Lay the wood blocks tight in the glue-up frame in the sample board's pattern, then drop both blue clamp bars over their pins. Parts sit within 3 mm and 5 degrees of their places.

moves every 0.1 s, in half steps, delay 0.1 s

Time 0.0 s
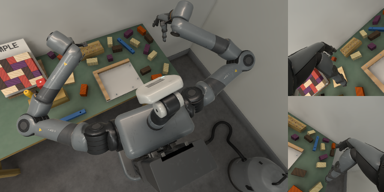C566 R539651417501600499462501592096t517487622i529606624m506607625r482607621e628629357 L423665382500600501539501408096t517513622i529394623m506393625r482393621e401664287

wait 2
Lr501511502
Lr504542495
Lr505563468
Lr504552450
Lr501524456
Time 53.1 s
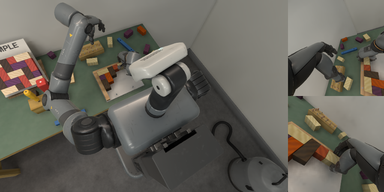C566 R486713403497600505452495588040t517518623i526575624m506575624r487541562e584689358 L453651403503600506461506408081t517502624i528405625m506405625r487460567e419660313

hold
R500498500t500499500i500501500r500500503 L499502499500502500500
R500482497 L494516500500508500500
R503464500t500497500i500503500m500502500e500492516 L488534505500514500500
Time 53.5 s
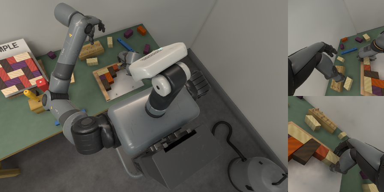C566 R487713403498600505452495588040t517518623i526575624m506575624r487541566e584689358 L453651403503600506459506409081t517502624i528405625m506405625r487460567e419660313

R504456528500496500500 L481552507500524500500
R505458561500490500500m500502500 L475566507500530500500
R508474585499488499500 L472572510499532501500
R509490599499488499500 L472574510499534501500
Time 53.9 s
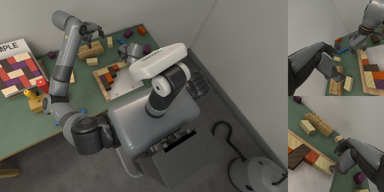C566 R487704412497600505448495585045t517516623i526578624m506577624r487541566e584686363 L448664405503600505443506418081t517502624i528405625m506405625r487460567e419663310

R509498601500486500500 L474574509500534500500
R509500601500486500500 L475572507500534500500
R509498601500488500500 L475572507500534500500
R509498601500488500500 L474572509500532500500
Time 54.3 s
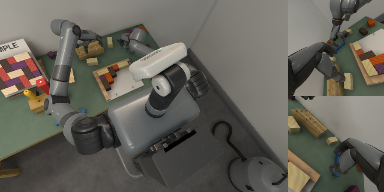C566 R490704434498600503439496579045t517516623i526578624m506578624r487541566e583680372 L442680407504600504423505436081t517502624i528405625m506405625r487460567e419665309

R509500601500486500500 L474572509501532501500
R509500601500486500500 L474570509501534501500
R509502601500488500500 L474570509499534501500
R507506600501488499500 L475564510500532503500
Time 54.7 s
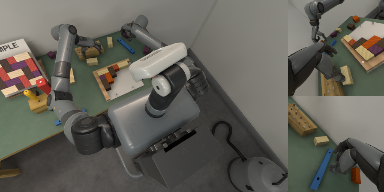C566 R491704457498600502431497573045t517516623i526578624m506578624r487541566e578672380 L436696409505600502410505458081t517502624i528405625m506405625r487460567e422664313

R509514599503486500500 L476552508501526501500
R507520592501488501500 L481538507501520501500
R505520569500490500500 L490520502500512500500
R503518545501494499500
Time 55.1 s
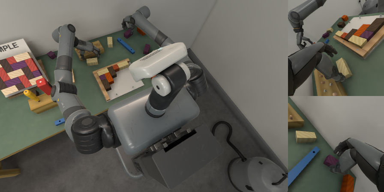C566 R493707478498600501425498566045t517516623i526578624m506578624r487541566e565662388 L432707410504600502403505475081t517502624i528405625m506405625r487460567e426659321

R501510523
hold
hold
R501502499
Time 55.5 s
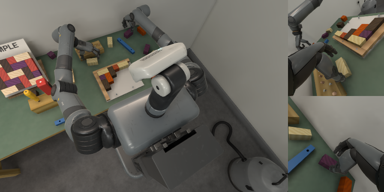C566 R493708482498600502424498564045t517516623i526578624m506578624r487541566e558657390 L432707410505600502403505475081t517502624i528405625m506405625r487460567e427658322

R500504500
R500520500500498500500
R499538499t500503500i500498500m500497500
R499546499t500509500i499492500m500492500
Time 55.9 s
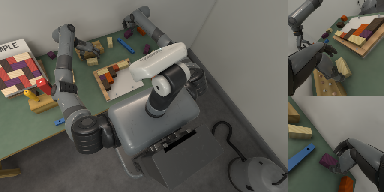C566 R494712482498600502423498564045t517516623i526578624m506578624r487541566e558658390 L432707410504600502403505475081t517502624i528405625m506405625r487460567e427658322

R500540500503500500500t500508500i499492500m500492500
R500524500t500504500i500499500m500499500
Rt500507499i500499500m500498499r500500498
Rt501512497i500496499m500496498r500500497
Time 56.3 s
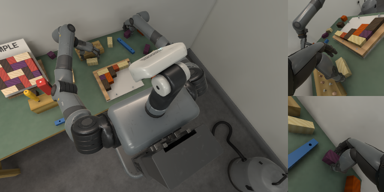C566 R493719482498600503423497564034t517522624i526573625m506572625r487541566e555659389 L432707410504600502403505475081t517502624i528405625m506405625r487460567e427658322

R500496500
R500480500t501511498i499493499m500493499r500500497
R501460499r500500497
R499438486m500493498
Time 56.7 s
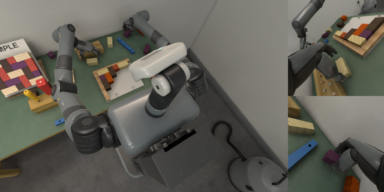C566 R493716482498600503423497564032t517524623i526572624m506572624r487541562e556659389 L432707410504600502403505475081t517502624i528405625m506405625r487460567e427658322

R498426472500502500500t501512498m500494498r500500497
R498436442499506501500e568518493
R495454415497510500500
R495474400499512499500r500501498
